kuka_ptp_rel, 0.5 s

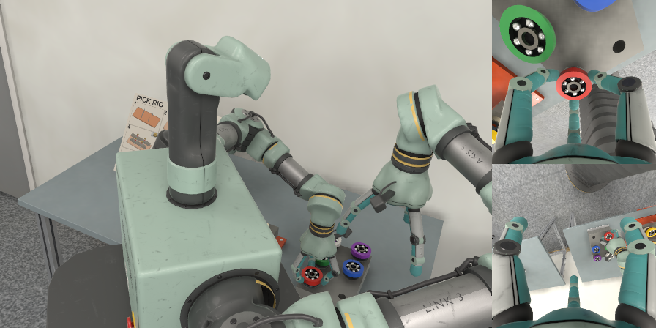R joints 104 11 -75 106 -118 129 143, 383 14 445, 0 0 -100, 0 100 0, 142, tips 0 -82 147, 71 41 147, -71 41 147. L joints 67 54 -96 111 -138 86 -15, 413 283 90, 0 0 -100, 62 -78 0, 51, tips 0 33 146, 29 -17 146, -30 -17 146. Torso joints 496. Base. Camera -90 -515 971, 30 80 -52, 95 -31 6

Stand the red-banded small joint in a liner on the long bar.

R: PTP_REL {A1 0.00, A2 0.06, A3 0.09, A4 0.22, A5 0.02, A6 0.03, A7 0.15}
L: PTP_REL {A1 5.57, A2 2.40, A3 0.90, A4 5.21, A5 2.25, A6 5.77, A7 -1.24}
L: GRIP(35.1)
L: SET_thumb({thumb_x 0.0, thumb_y -2.0, thumb_z -0.7})
L: SET_index({index_x -2.3, index_y 1.7, index_z -1.1})
L: SET_middle({middle_x 2.5, middle_y 1.0, middle_z -0.8})
